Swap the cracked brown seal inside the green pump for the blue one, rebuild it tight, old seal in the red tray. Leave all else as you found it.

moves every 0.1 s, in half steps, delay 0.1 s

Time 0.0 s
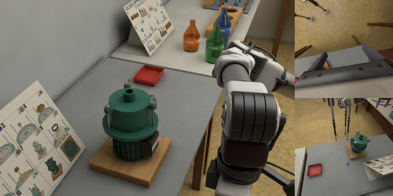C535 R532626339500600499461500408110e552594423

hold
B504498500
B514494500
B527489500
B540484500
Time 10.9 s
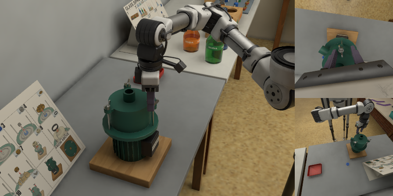C535 R499646453500600499495499400044e552606525

R477500470
R495498464
R511500462
R527500470e498484491
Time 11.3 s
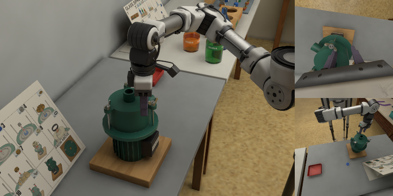C535 R496646447500600499495499400044e546605520

R539500478e508488501
R545498493500500500500
R546498508
R535498524
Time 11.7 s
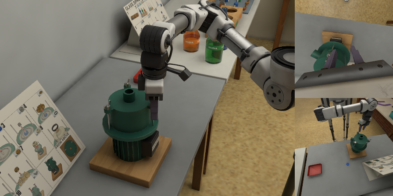C535 R504646443500600500495500400044e547603520

R524500532
R508500537
R490500537
R473500530
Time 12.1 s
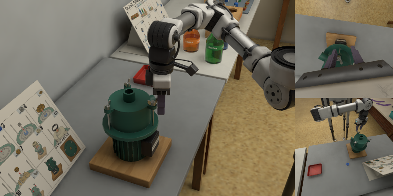C535 R507645450500600499496499400043e554604525

R461500522
R455502507
R452502493
R462500479
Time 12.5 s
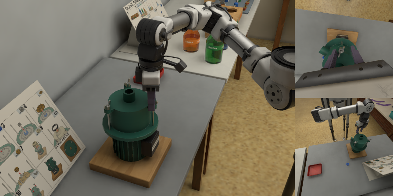C535 R499645453501600499495499400044e553606525

R476498468
R494498462
R511500462
R529500468
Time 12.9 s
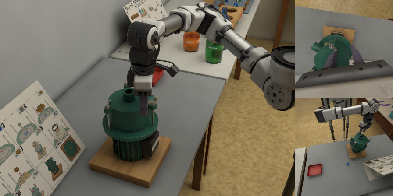C535 R495645447501600500495500400044e546605520

R539500478
R545500493
R545498506
R537498522
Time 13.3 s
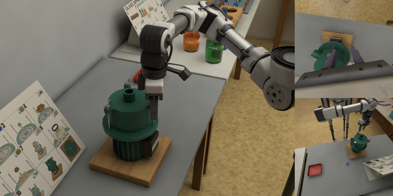C535 R504645443500600500496500400044e547604520

R524500532
R506500538
R490500537
R474500532
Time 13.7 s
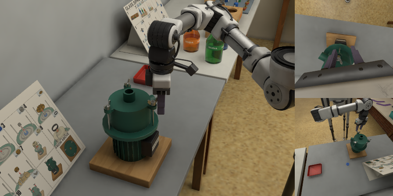C535 R507645450500600499496499400043e553605525

R460500523
R455500507
R454500492
R463500478e471486474
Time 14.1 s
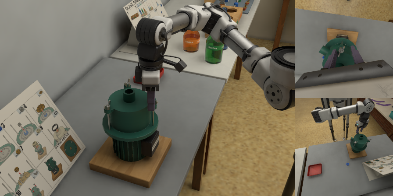C535 R499645453501600499495499400044e552607525

R476500468e470488473
R494500462e476490478
R511500462
R529500468
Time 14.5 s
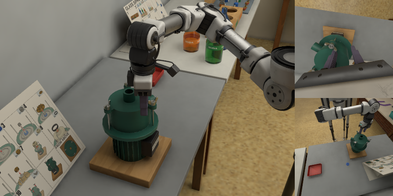C535 R495645447501600500495500400044e546604520

R540500480
R544498495
R545498506
R537498522
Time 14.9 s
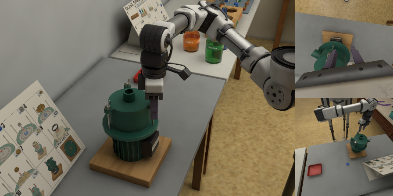C535 R504645443500600500496500400044e547603520

R524500532
R506500538
R490500537
R474500532
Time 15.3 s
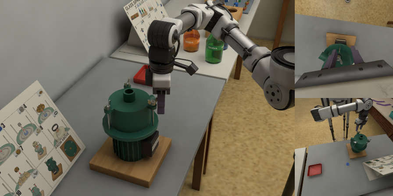C535 R507645450500600499496499400043e553605525

R461500522
R455502507
R454502492
R463500478
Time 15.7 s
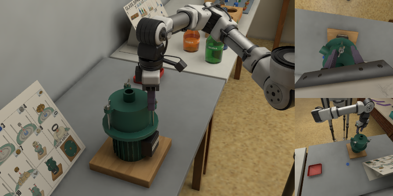C535 R499645453501600499495499400044e552606525

R476498468
R494498462
R509500463
R526500468
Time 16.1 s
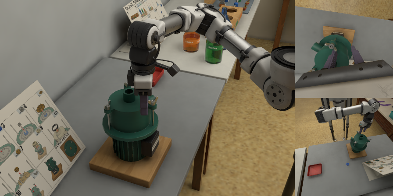C535 R496645447501600500495500400044e546605520

R539500478
R545498493
R546498508
R537500522
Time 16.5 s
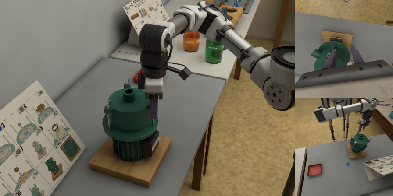C535 R503645443500600500496500400044e547604520

R524500532
R508500537
R490500537
R473500530
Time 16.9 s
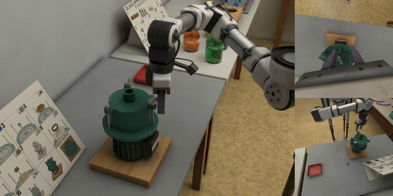C535 R507645450500600499496500400043e553606525

R460500520
R452502499500510500500
R456502485500518500500
R490500500500522500500e502486496
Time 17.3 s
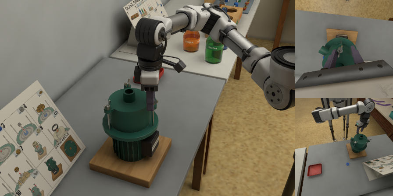C535 R499645452501600499491499400044e551607524

R527502522500522500500e536488518
R530500523501514502500
R514500509500506500500
hold
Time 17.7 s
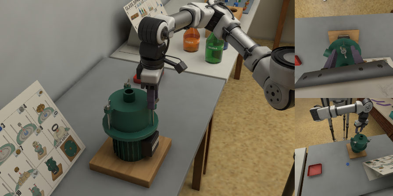C535 R502645455500600500478500402044e555604526

hold
R500500500500500500460
R500500500500500500460
R498500501500500500460
hold
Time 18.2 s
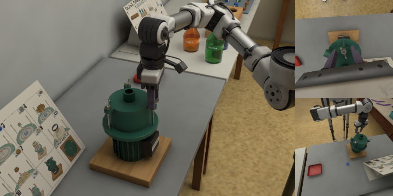C535 R502645455501600499478499403044e555605526

R500500500500500500463
hold
hold
hold
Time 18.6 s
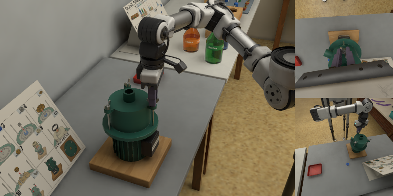C535 R502645455501600499478500403014e555605526

hold
R500498500
R500494500
hold
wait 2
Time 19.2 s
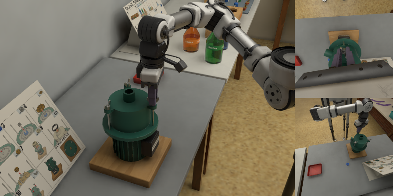C535 R502644455501600499478499402014e555604526

hold
R500482500
R502466503
R516456521
R533458543
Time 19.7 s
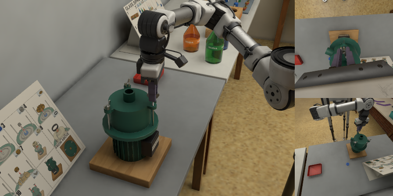C535 R502640455501600499478499402014e555603525

R549474565
R560494580e597502542
R563504587e614496539
R565508586e614504532
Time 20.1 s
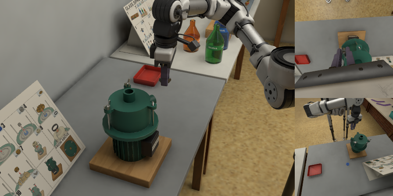C535 R513636470500600499478499402014e570603532

R561522581e615508523
R557542575e607520519
R549564561e596518511
R537582545e576518505
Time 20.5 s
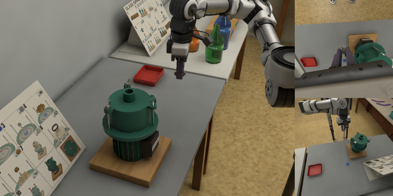C535 R526642487500600499478499402014e594605538

R520596527e548530507
R508602511e520544510
R502606503e506548511
R502606499
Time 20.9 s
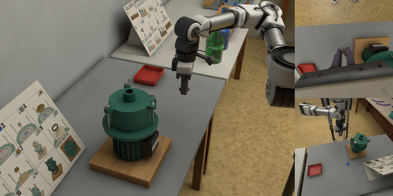C535 R530663492501600499478499403014e605612540

R500604497501498502500
R499604498
R499604498
R502602499
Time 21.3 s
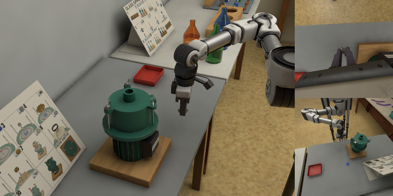C535 R530686492501600500478500402014e605622542

R502590499
R500574497
R499550498
R500532500
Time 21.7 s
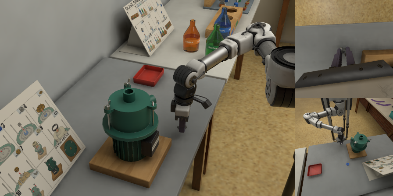C535 R530704492501600500478500402014e603632542

R501522502
R500518500
R500512500
hold
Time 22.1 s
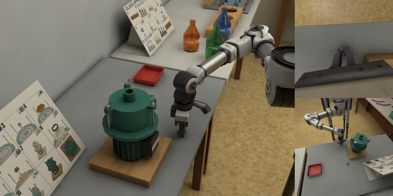C535 R530709492501600500478500402014e603634542

hold
R502500499
R500498497500500500532
hold
hold
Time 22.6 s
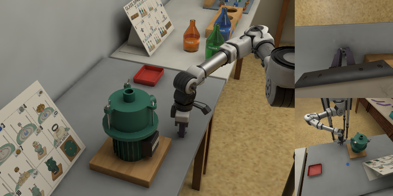C535 R530709492500600500478500402014e603635542

hold
hold
hold
hold
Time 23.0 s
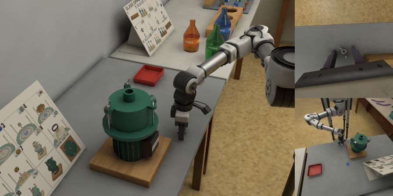C535 R530709492500600500478500402046e602635542

hold
hold
hold
R500502500
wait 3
R500482500e506498501
R501462502500506500500
